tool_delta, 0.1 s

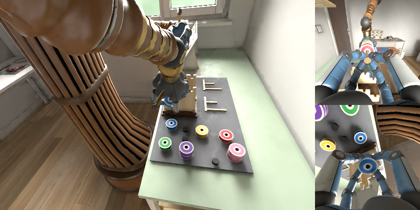R 12 421 501, -1 92 40, -23 -39 89, 51, tips 0 -34 179, 35 0 179, 0 37 179, -35 1 178. L 66 265 721, -18 -2 -98, -69 -71 14, 16, tips 0 18 178, 18 0 178, 0 -18 178, -18 0 178. Base. Camera 602, -7 66 75, 99 11 0

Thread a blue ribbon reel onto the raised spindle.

R494511476476494506485t500512494i484500493m500481492r518500492 L500500500500500500485t501486492i476499485m502522486r521498488 B500500500
